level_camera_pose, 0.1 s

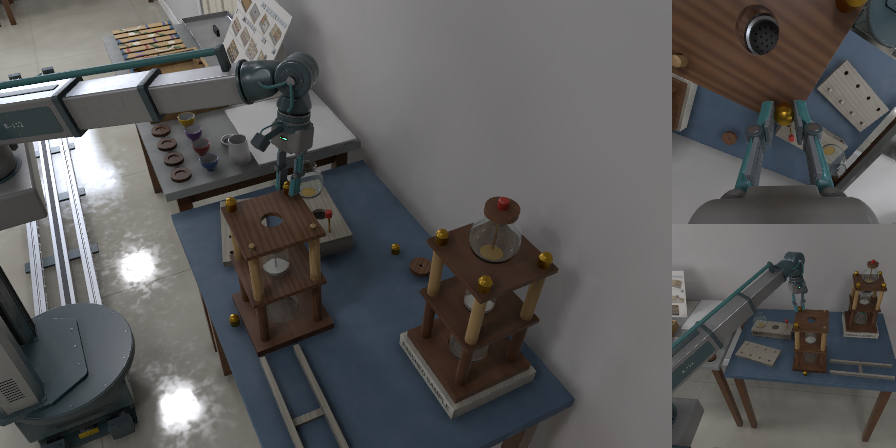R -102 701 906, -12 98 -18, -82 0 57, 22. Camera 1011, 0 67 75, 100 1 0
R474675477488598482418500557022

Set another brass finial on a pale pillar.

R474675477488598482418500557013
